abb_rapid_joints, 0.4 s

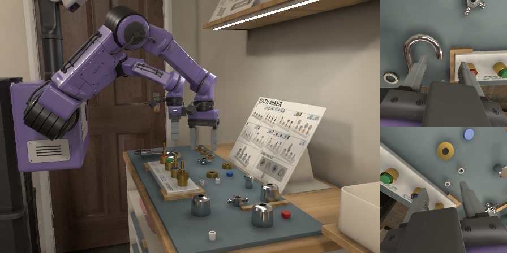R joints 142 5 32 93 -7 -69 -2, 510 -81 133, 0 0 -100, 86 -51 0, 60. L joints 129 43 54 112 -40 -89 74, 459 171 124, 0 0 -100, -15 -99 0, 60. Torso joints 722. Base. Camera 226 -1140 395, 22 96 -17, 98 -22 -1
T_ROB_R: MoveAbsJ [142.4,5.3,32.0,92.7,-7.5,-69.5,-1.7], vmax, fine, tool0;
T_ROB_R: g_MoveTo 59.8;
T_ROB_L: MoveAbsJ [129.3,43.3,54.5,112.0,-39.8,-89.5,74.2], vmax, fine, tool0;
T_ROB_L: g_MoveTo 59.7;
Set_torso [722.2];
Set_base [0.0,0.0,0.0];

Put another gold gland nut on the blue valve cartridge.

T_ROB_R: MoveAbsJ [125.1,4.9,40.1,81.2,-21.3,-70.3,-37.8], vmax, fine, tool0;
Set_base [0.1,0.0,0.0];
